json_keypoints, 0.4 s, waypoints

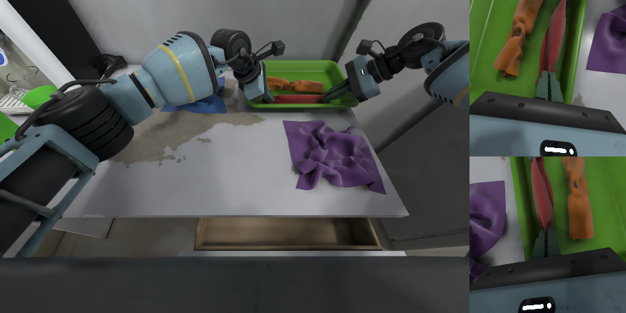R 675 -290 152, 20 58 -79, 97 1 25, 4. L 676 -112 151, 21 -58 -79, -97 0 -25, 3. Base. Head 0 57. Camera 234 0 497, 54 0 -84, 0 -100 0
{"right": {"points": [651.8, -360.1, 246.8, 664.0, -290.0, 149.4, 686.9, -289.9, 155.3]}, "left": {"points": [651.1, -42.5, 245.4, 665.2, -112.4, 148.2, 687.1, -112.3, 154.0]}, "base": [0.0, 0.0, 0.000], "head": [-0.002, 1.001]}

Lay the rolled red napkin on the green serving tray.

{"right": {"points": [660.5, -360.1, 244.2, 665.0, -289.7, 146.3, 689.4, -289.6, 150.7]}, "left": {"points": [659.4, -42.6, 244.0, 665.5, -112.6, 145.9, 689.4, -112.5, 150.4]}, "head": [-0.004, 0.999]}
